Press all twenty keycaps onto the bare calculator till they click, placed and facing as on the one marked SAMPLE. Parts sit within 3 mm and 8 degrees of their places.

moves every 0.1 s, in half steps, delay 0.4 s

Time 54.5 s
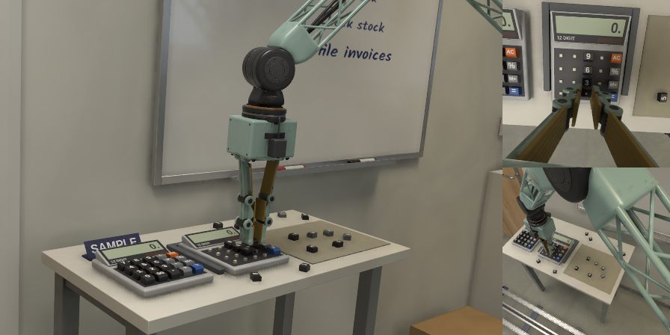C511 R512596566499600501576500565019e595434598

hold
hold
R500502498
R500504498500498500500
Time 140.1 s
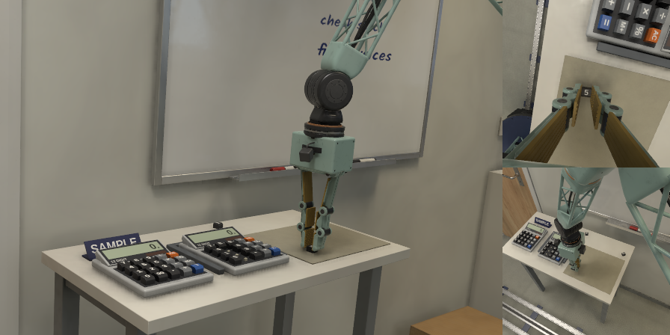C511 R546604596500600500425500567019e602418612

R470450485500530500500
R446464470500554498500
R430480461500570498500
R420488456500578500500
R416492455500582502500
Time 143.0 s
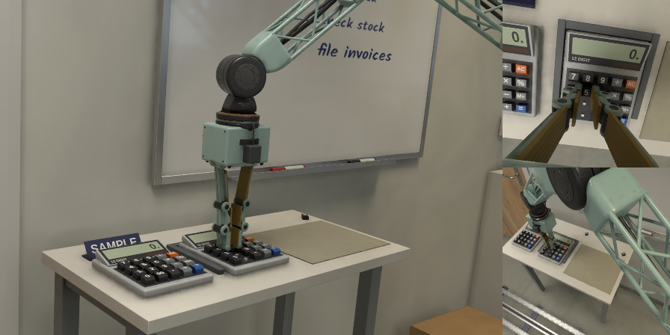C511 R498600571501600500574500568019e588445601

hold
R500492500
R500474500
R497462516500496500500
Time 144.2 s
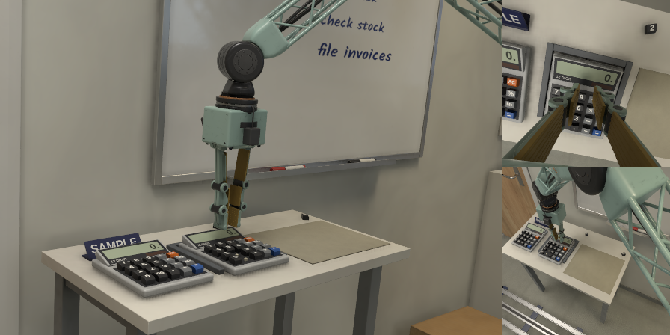C511 R495593592500600500565500576028e588438615

R485516609502484500500
R487522589502488500500
R491532561502490500500
R494534534
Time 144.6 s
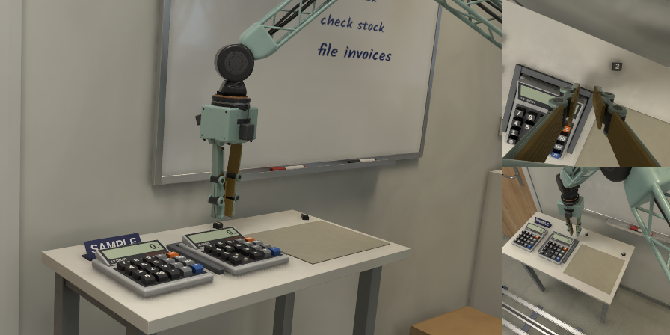C511 R492595618500600499554501584028e584438630

R500518512504498501500
hold
hold
R500502500
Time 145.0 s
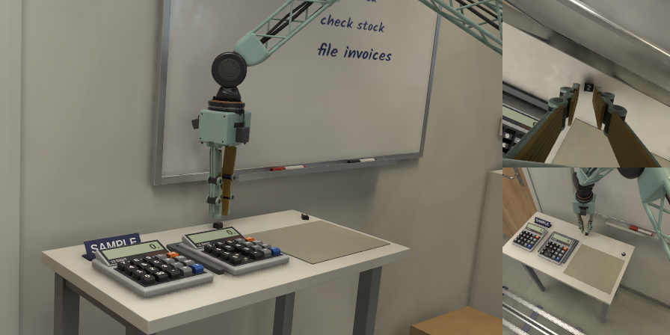C511 R490601632501600498547501588028e581443639

hold
hold
R498500500
hold
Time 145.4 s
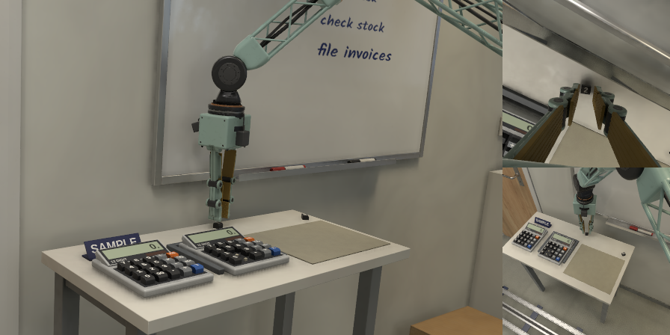C511 R490601632500600500547500588028e581442638

hold
hold
R500514498
R500526498
R500524498
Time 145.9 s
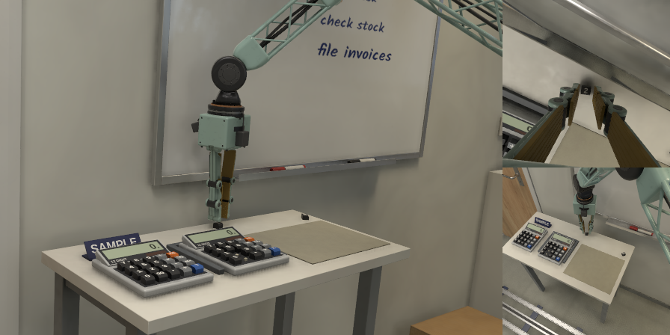C511 R490602632500600500547500588028e581443638

hold
hold
R500500500
R500502500500500500472
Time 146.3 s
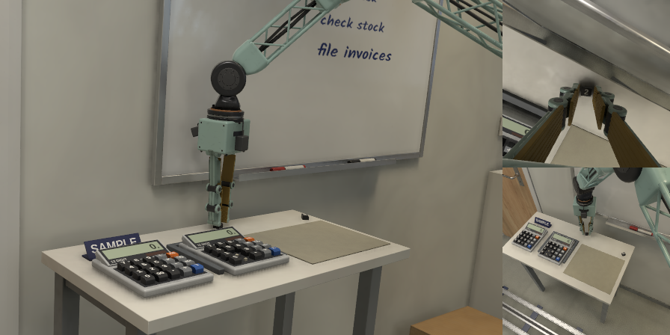C511 R490606632501600500547500588028e580445638

R500500500
hold
hold
hold
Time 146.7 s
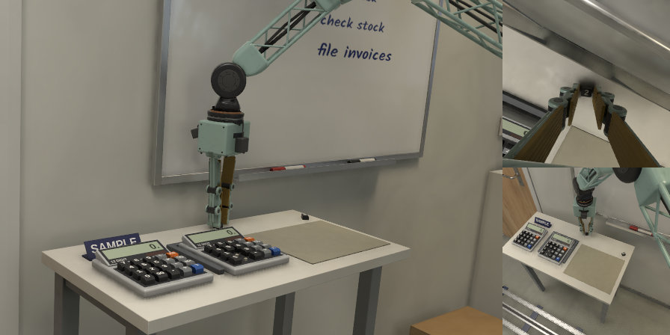C511 R490605632500600500547500588028e580445638

hold
R500496500
R500472500
R501446496
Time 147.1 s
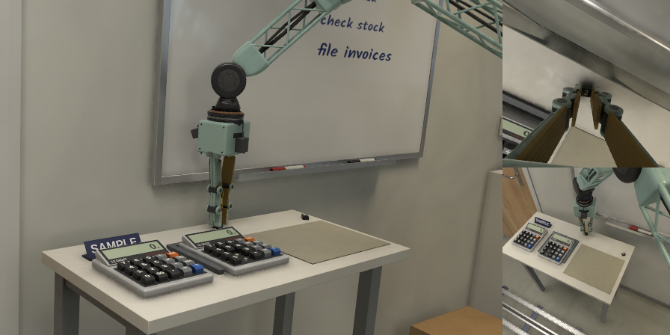C511 R490605632500600500547500588019e580445638

R505436470500504500500
R510452441500508500500
R517474412500512498500
R520490396500514498500
R521498388500516498500
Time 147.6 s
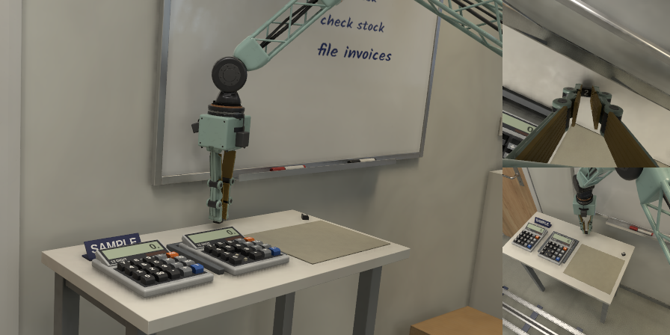C511 R490598631500600500547500588019e583439637

R523498388500516500500
R521496390498516500500
R521498390498516500500
R521502390498516500500
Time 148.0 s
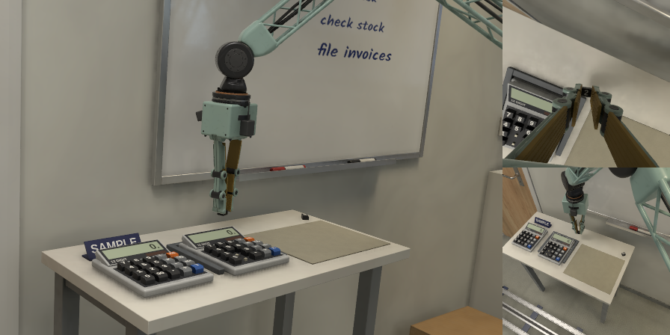C511 R493593613500600500555500583019e586436625

R521504390498516500500
R520504398498514500500
R518504410496512499500
R516514434496510499500
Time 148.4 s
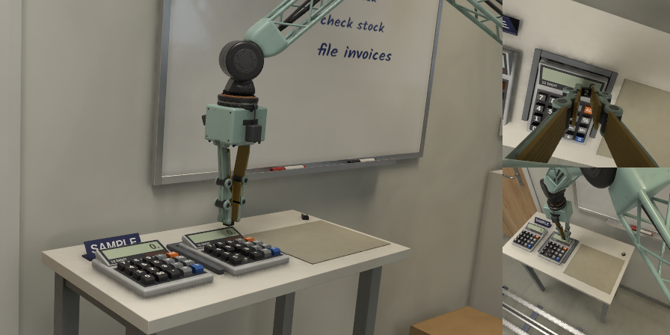C511 R498593590500600501565499576019e589437611

R509522457
R503526480498502500500
R501520494
R500510500
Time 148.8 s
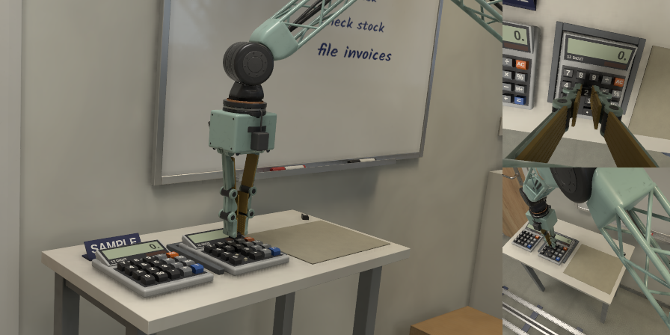C511 R502593569500600501572499569019e591439600

hold
hold
R500500500
hold
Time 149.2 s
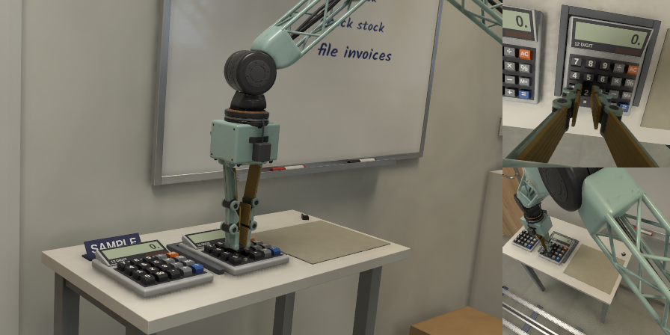C511 R503598565501600501573499568019e590442598

R500502500
R500504502500502500500
R500506502
R500508500
R500508500
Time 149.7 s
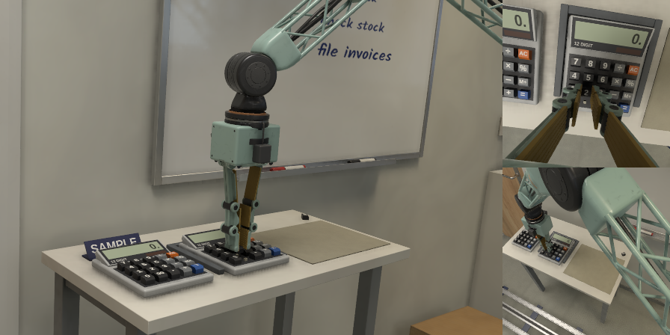C511 R503598565500600500573499568019e590442598

R500506500
hold
hold
R500502500500500502510
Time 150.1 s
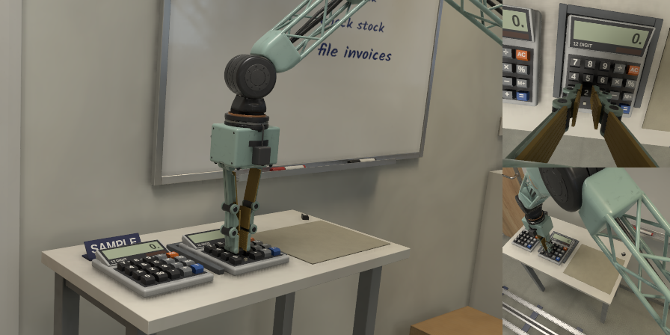C511 R503600566501600500574499567019e590443598

R500502500500500500509
R500502500500500500500
hold
R502494500
R500474500
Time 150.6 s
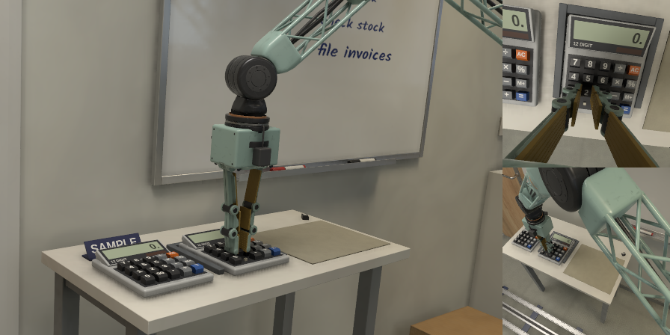C511 R503599566500600500574500567028e590442598

R507464516500496500500
R519466544500488500500
R531482576500480500500
R541490601498474498500
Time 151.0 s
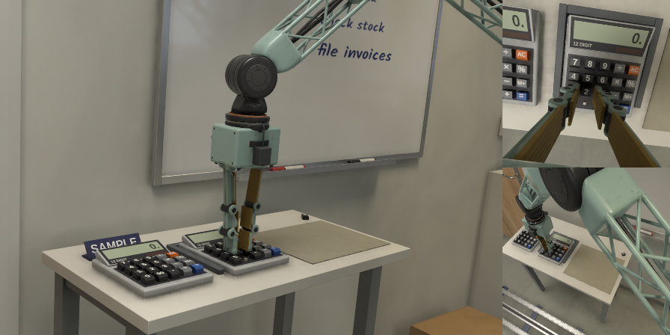C511 R503598566500600500574500567028e591441598

R548494612500472498500
R549498616500472498500
R551502614502472498500
R551504614503470496500
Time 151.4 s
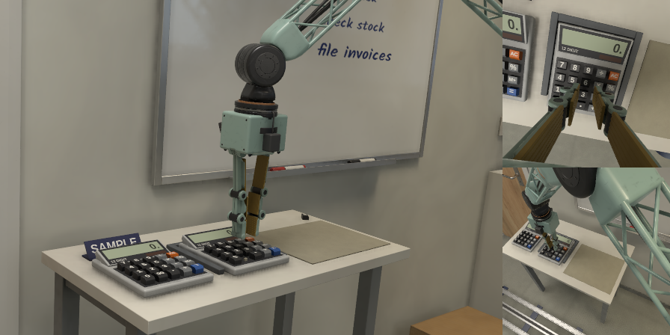C511 R509593579499600500565501576028e594431607

R549504614503470496500
R549504614503470496500
R549506616503472496500
R549508614503472496500
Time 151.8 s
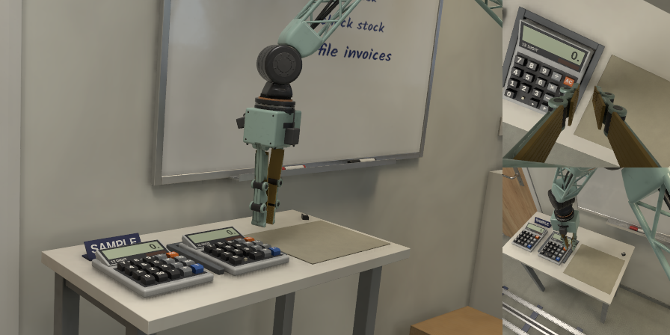C511 R519593603499600499547502588028e598421621

R547510614502470498500
R549510614504470499500
R549512614504472499500
R547516614503472496500
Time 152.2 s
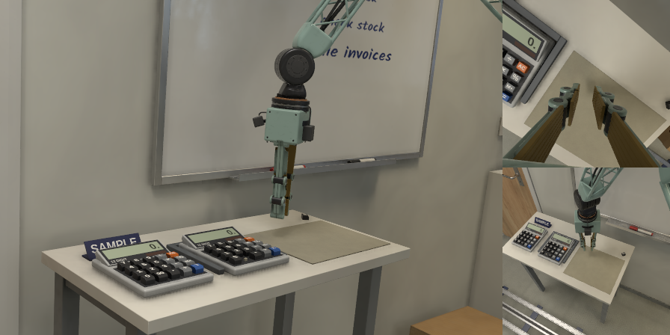C511 R530594627499600499528502596028e600415635

R546516609503472496500
R543518601502474498500
R535518581504480499500
R523518557504486499500
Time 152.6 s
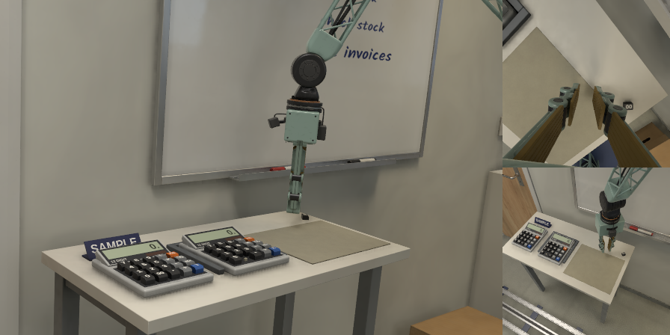C511 R540597650499600499507501600028e602412650

R513514531504492499500
R506508511
hold
R500500500502500498500
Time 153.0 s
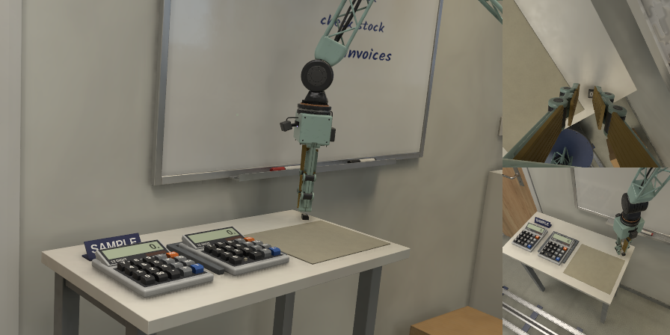C511 R547601668499600499491501600028e603412663

hold
hold
R498514498
R498526498
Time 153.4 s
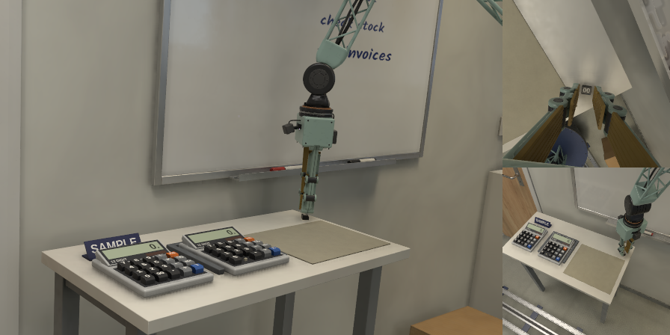C511 R548602669500600500490500599028e602412663

R498524500
hold
hold
hold
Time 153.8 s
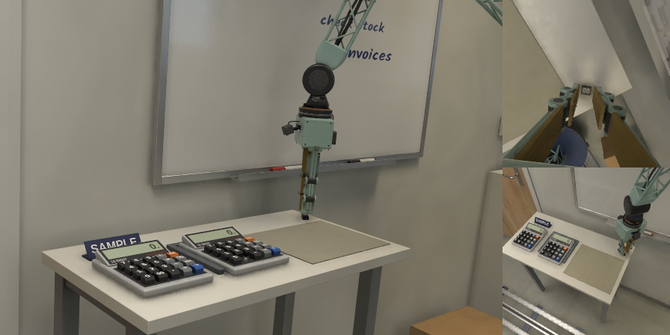C511 R548604669500600500490500599028e601414663

R502500500500500500472
hold
hold
hold
hold
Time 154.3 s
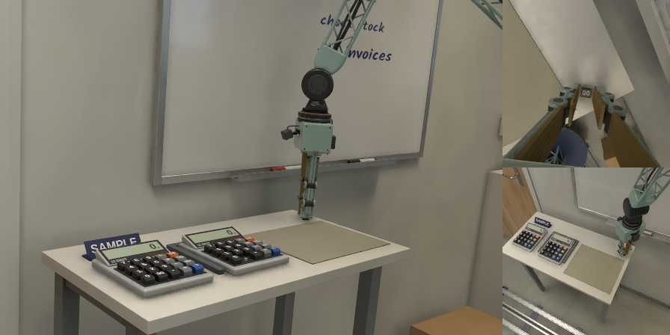C511 R548605669500600500490500599028e600415663

hold
R500494500
R500472500
R497448493500502500500
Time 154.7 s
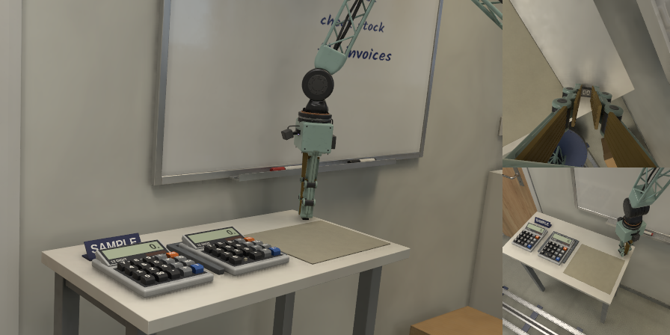C511 R548605669500600500490500599019e600415663

R489448468500508500500
R476466437500516498500
R465484407500522498500
R458488389500526500500
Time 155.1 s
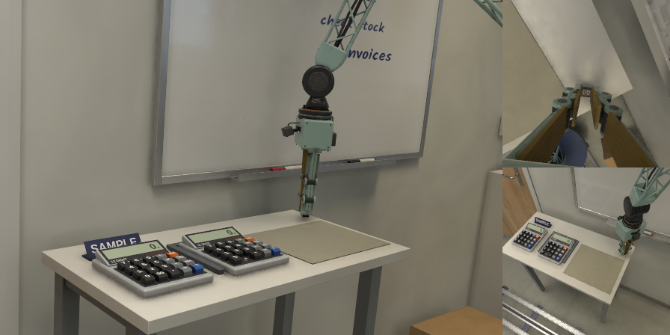C511 R548600669500600500490500600019e603411662

R454490380498528502500
R456492379498528502500
R456494379496528501500
R456494379496530501500
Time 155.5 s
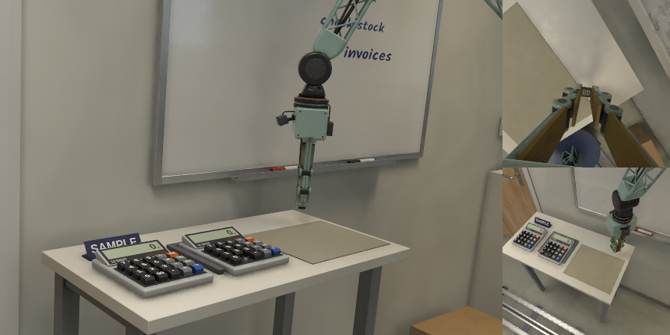C511 R541594652501600501505499600019e604410650

R454496378496530501500
R456500379498528502500
R456500381497528504500
R456500381495530503500
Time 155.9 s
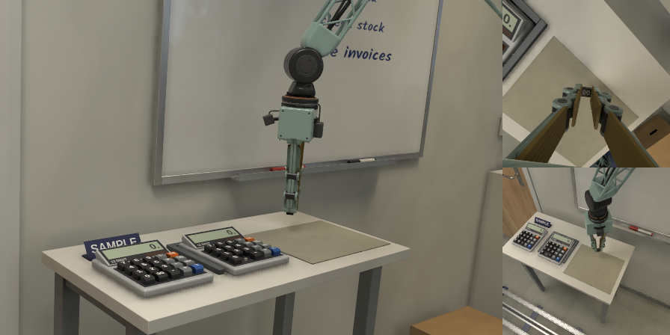C511 R532593627501600501526498597019e601413634

R456502381495530503500
R454504380496528501500
R454506380497528504500
R454508380497528504500
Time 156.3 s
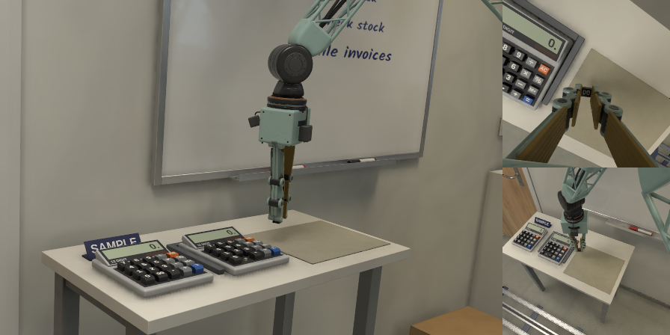C511 R523592602501600502546498589019e599420619

R458510389497526504500
R464510404495524503500
R472514428495518503500
R482516452495512503500
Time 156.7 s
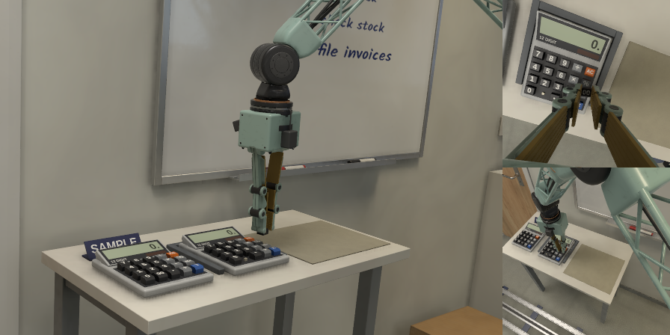C511 R514593577501600502563498577019e596430604

R490520478
R497518495
R500512502
R500504502
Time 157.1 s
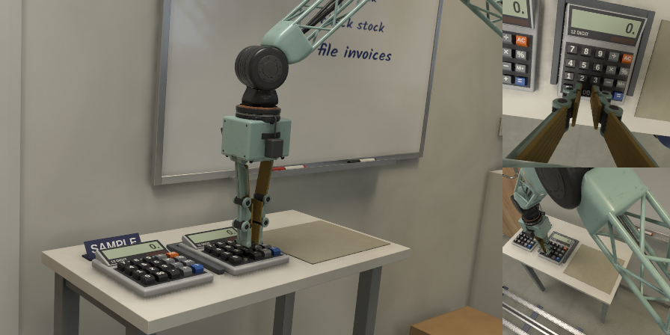C511 R508595561501600501573498568019e594438595

hold
hold
R500504500
R500506500
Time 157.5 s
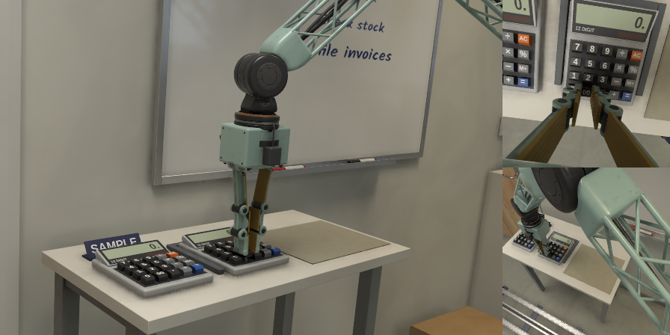C511 R507598561500600500574500568019e593439595

R500508500
R500508500
R500506500
hold
hold
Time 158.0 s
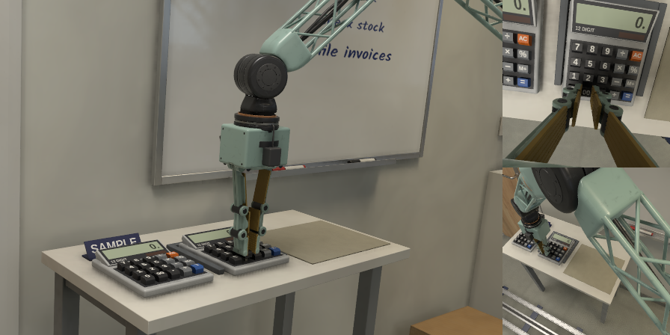C511 R507599561500600500574500568019e593440595

R500502500500500500510
R500502500500500500509
hold
hold
hold
